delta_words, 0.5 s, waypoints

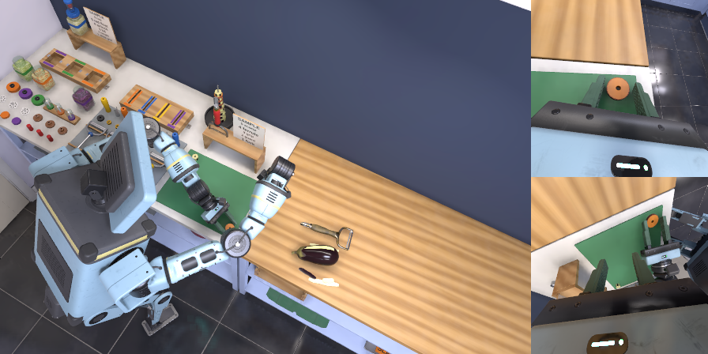R 52 1431 737, -37 93 4, -53 -18 -83, 44. L -65 1586 642, 60 64 -48, -62 -1 -79, 50. Base. Camera 1612, 5 87 49, 100 -5 0

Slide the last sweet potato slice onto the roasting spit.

R right 0 L right 0 close 14
